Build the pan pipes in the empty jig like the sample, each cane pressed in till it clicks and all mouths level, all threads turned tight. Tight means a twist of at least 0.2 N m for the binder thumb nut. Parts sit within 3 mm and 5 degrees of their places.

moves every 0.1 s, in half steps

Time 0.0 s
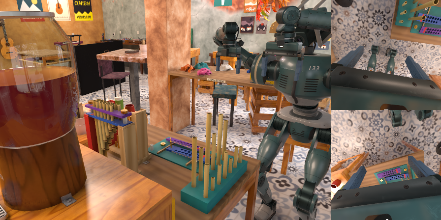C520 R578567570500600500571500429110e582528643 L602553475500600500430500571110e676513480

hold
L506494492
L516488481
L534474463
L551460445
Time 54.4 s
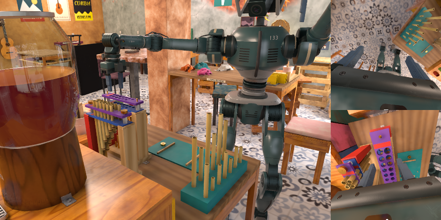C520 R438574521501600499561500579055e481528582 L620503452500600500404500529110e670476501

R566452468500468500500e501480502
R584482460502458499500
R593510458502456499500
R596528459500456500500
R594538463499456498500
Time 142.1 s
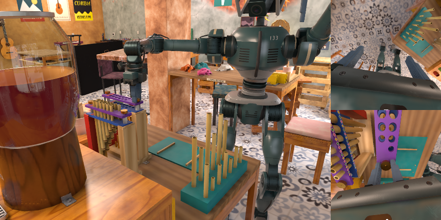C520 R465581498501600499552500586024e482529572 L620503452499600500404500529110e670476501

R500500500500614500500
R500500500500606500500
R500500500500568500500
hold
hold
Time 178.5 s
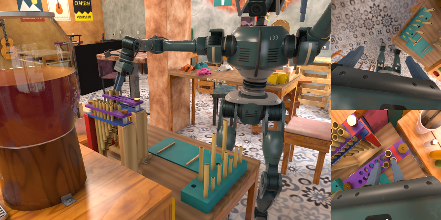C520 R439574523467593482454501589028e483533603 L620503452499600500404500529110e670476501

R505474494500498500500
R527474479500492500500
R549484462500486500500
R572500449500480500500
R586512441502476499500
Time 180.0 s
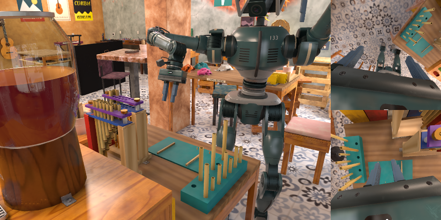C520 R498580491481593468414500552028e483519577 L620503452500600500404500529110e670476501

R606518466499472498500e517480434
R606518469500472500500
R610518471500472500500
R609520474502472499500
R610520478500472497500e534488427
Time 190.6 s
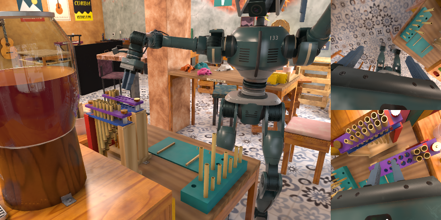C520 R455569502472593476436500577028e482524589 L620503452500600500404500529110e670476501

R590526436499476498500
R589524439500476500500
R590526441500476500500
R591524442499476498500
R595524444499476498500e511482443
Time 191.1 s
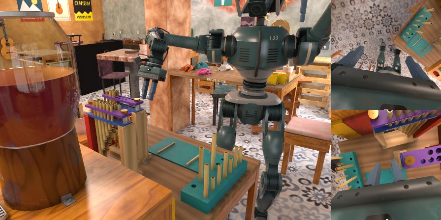C520 R479576486478593471421501561028e483520577 L620503452500600500404500529110e670476501

R596524449500476500500
R597524450500476500500
R598526452500476497500
R600526454500476497500
R599524456500476500500e527490434
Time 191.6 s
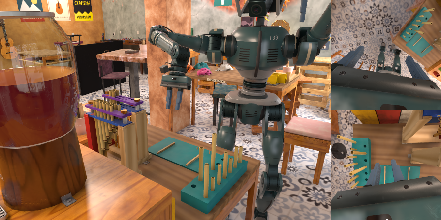C520 R505583473486594468410501543028e487518560 L620503452500600500404500529110e670476501

R600524458500476500500e531490434
R600526461500476500500e532498435
R602528464499476498500e535504436
R599534466499476498500
R591544472500478500500
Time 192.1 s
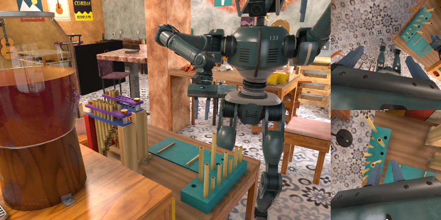C520 R532591463494594465402501522028e496517543 L620503452500600500404500529110e670476501

R569548480500482500500
R539542489
R514530495499496498500
R504514499
hold
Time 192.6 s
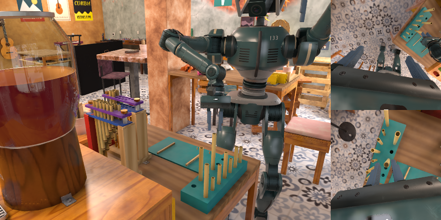C520 R542600461497594465401502513028e501522535 L620503452500600500404500529110e670476501

hold
hold
R499510498
R499520498
R500526500
R500522500
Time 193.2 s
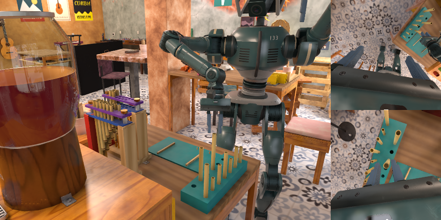C520 R542603460497594465401502513028e501523535 L620503452499600500404500529110e670476501

R500514500
hold
hold
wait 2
R500500500500500500496
hold
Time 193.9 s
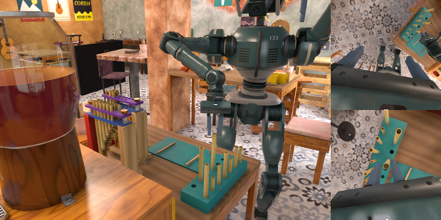C520 R542605460497594465401502513024e501524534 L620503452499600500404500529110e670476501

R500500500500500500496
hold
R500500500500500500496
hold
R500500500500500500496
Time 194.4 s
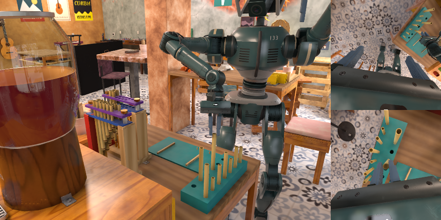C520 R542605460497594465401502513016e501524534 L620503452499600500404500529110e670476501

hold
R500496500
R500482500e503484500
R500462500500500500496
R500432500
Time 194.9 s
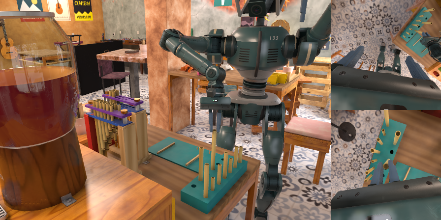C520 R542600460497594465401502513014e501522535 L620503452499600500404500529110e670477501

R498406501
R491392504501502502500
R483388504501504502500
R473390507500508500500e492454533
R460394513500510500500e488460538
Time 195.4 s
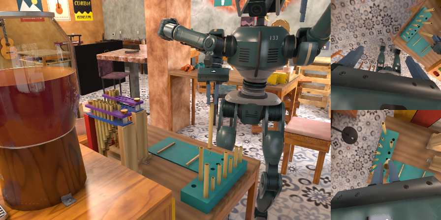C520 R538571462495594465401501517014e499510542 L620503452499600500404500529110e670476501

R447400518500512500500e486464542
R435408522500516500500
R425420526500520500500
R417430532500520500500
R412440538500522500500
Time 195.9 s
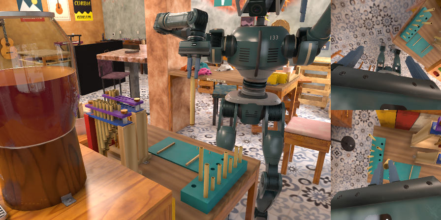C520 R519549469490593466405502532014e494504554 L620503452499600500404500529110e670476501

R405448543500524500500
R402456545501524502500
R403460547501524502500e484500550
R404460551500526500500e486500549
R406460555500526500500e486504546
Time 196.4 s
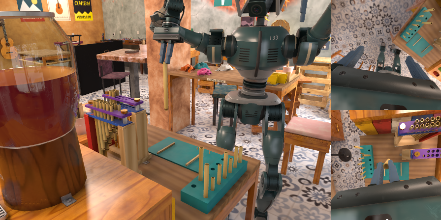C520 R493537481483593469415502553014e489505568 L620503452499600500404500529110e670476501

R405462556501524502500e489506543
R407462556501524502500
R410462559500524500500
R409460562500526500500
R412462565501526502500
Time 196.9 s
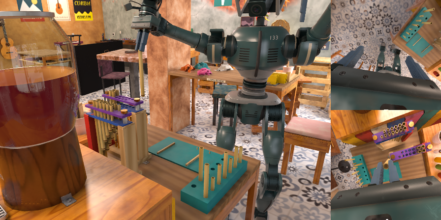C520 R471528495477594473427502568014e486507579 L620503452499600500404500529110e670476501

R414462566501524502500
R416466568500524500500
R415470570500526500500e500498524
R421490571501524502500
R430508564501522502500
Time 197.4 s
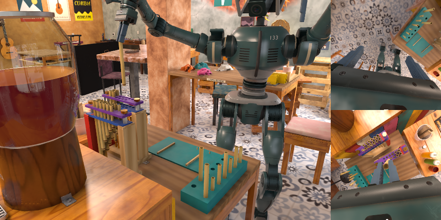C520 R447521515471594480446501584014e486508586 L620503452499600500404500529110e670476501

R453526544501514502500
R478530521500506500500
R495522506500502500500
hold
hold
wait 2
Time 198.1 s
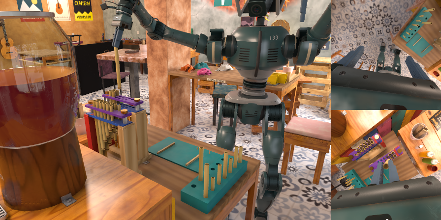C520 R442526520470594481450501587014e484513589 L620503452499600500404500529110e670476501

hold
R500500497
hold
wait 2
R500514500
R500530500
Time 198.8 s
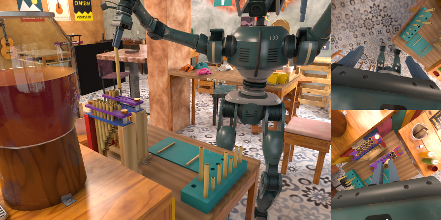C520 R442527519470594481450501587014e484513589 L620503452499600500404500529110e670476501

R500546500
R500552500
R500556500
R500558500
R500562500
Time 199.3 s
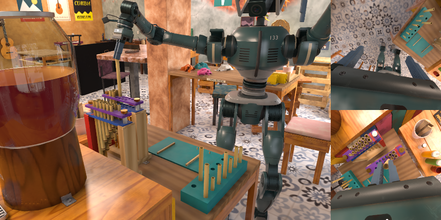C520 R442540519470593481450501587014e483520593 L620503452499600500404500529110e670476501

R500568500
R500582500
R500596500
R501602502
R501596502
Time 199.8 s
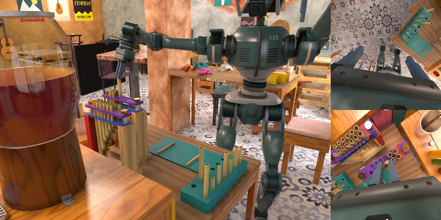C520 R442563519470594482450501587014e482529599 L620503452499600500404500529110e670476501

R500574500
R500546500
R500522500
hold
hold
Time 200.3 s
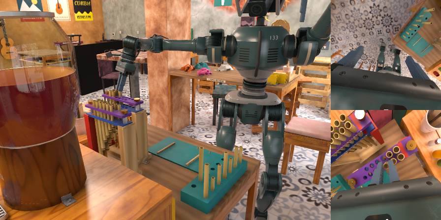C520 R442574519470594481450501587014e482532600 L620503452499600500404500529110e670476501

hold
R500498500500500500514
hold
hold
hold
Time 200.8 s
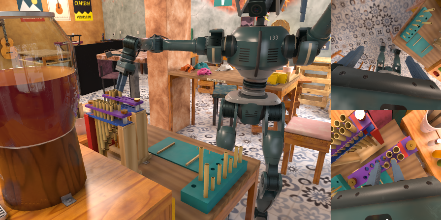C520 R442574519470594481450501587028e482532600 L620503452499600500404500529110e670476501

R500492500
R500478500
R508464487500496500500
R522458469500492500500
R540468447500486500500
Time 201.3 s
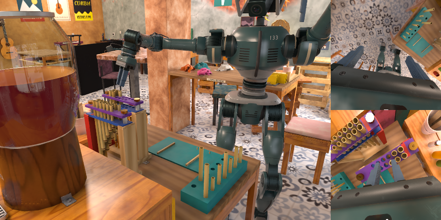C520 R445567515471593480447501585028e482529598 L620503452500600500404500529110e670476501

R555490429500482500500
R562512419500478500500e499466447
R567524418500478500500e502466447
R568528420500478500500
R570532423500478500500
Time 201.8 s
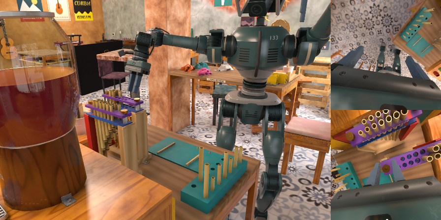C520 R463571494475594475431501573028e482521584 L620503452500600500404500529110e670476501

R571534424500478500500
R571534427500478500500
R573534426499478498500
R575532427499478498500
R578532430500478500500e521492429
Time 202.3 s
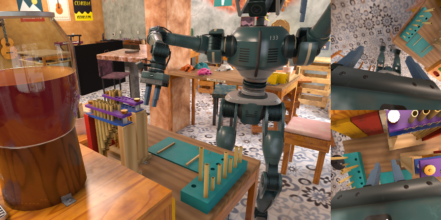C520 R481579476480594471419501559028e485519567 L620503452500600500404500529110e670476501

R577532433500478500500e524492431
R578532434500478500500
R578532437500480500500
R582532436499480498500
R584532438499478498500
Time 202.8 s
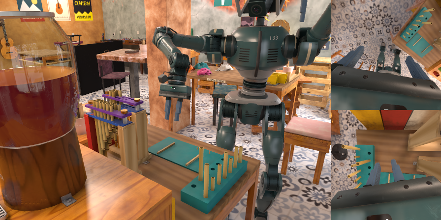C520 R504589458487594468409502541028e493519548 L620503452500600500404500529110e670476501

R585532440500478500500
R586536441500478500500e545514436
R580542448500480500500e547516439
R574550455500482500500
R557552467500486500500
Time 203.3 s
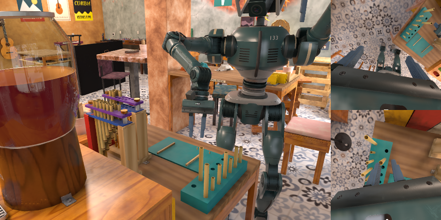C520 R525600444493594467403502524028e505524531 L620503452500600500404500529110e670476501

R533544481
R511528492497498500500
R502512499
hold
hold
hold
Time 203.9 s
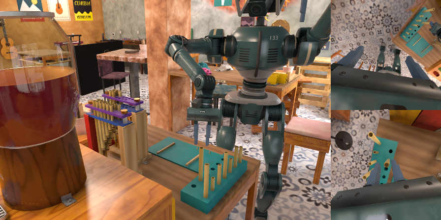C520 R528606443494594466402502522028e507528528 L620503452499600500404500529110e670476501

R500508500
R502518499
R502526499
R499522498
R498514501
